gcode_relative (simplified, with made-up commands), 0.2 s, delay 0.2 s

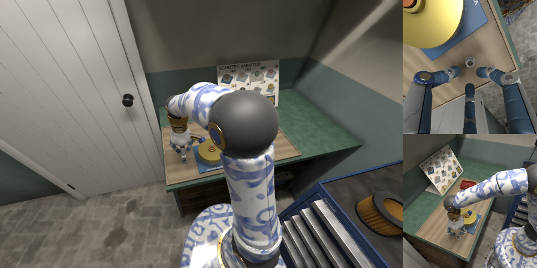R 439 162 90, 0 0 -100, -54 84 0, 30, tips 0 -26 146, 18 11 146, -19 11 146. Base. Head -8 47. Camera 19 140 645, 68 -10 -73, -14 -99 0

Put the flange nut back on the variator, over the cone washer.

G91 G1 X-0.5 Y0.5 Z-25.8 A0.0 B0.0 C-2.7 S33.8
